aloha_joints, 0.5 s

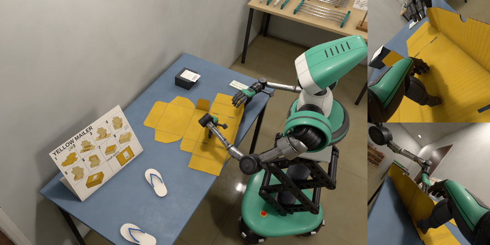R joints -13 33 5 108 118 -58 -89, 399 -170 61, 34 67 -66, 30 59 75, 80, tips 15 -1 124, 21 94 126, 4 94 125, -12 95 122, -28 96 106. L joints 44 19 -38 80 67 -80 -59, 504 32 17, 1 -1 -100, 1 100 -1, 79, tips 16 0 125, 21 -94 125, 4 -93 126, -12 -95 122, -28 -95 107. Torso joints 248. Base. Camera 207 1252 1462, 24 -62 -74, -93 -37 0
[0.766, 0.325, -0.663, 1.395, 1.177, -1.394, -1.029, 0.82, 0.016, 0.000, 0.125, 0.021, -0.094, 0.125, 0.004, -0.093, 0.126, -0.012, -0.095, 0.122, -0.028, -0.095, 0.107, -0.221, 0.574, 0.095, 1.883, 2.064, -1.013, -1.553, 0.83, 0.015, -0.001, 0.124, 0.021, 0.094, 0.126, 0.004, 0.094, 0.125, -0.012, 0.095, 0.122, -0.028, 0.096, 0.106, 0.248, 0.000, 0.000, 0.000]

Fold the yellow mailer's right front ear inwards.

[0.761, 0.321, -0.671, 1.371, 1.169, -1.386, -1.036, 0.81, 0.020, -0.003, 0.125, 0.021, -0.094, 0.126, 0.003, -0.096, 0.126, -0.012, -0.095, 0.122, -0.028, -0.096, 0.107, 0.296, 0.550, -0.217, 1.521, 2.039, -1.273, -1.522, 0.84, 0.015, -0.001, 0.124, 0.021, 0.094, 0.126, 0.004, 0.094, 0.125, -0.012, 0.095, 0.122, -0.028, 0.096, 0.106, 0.247, 0.000, 0.000, 0.000]
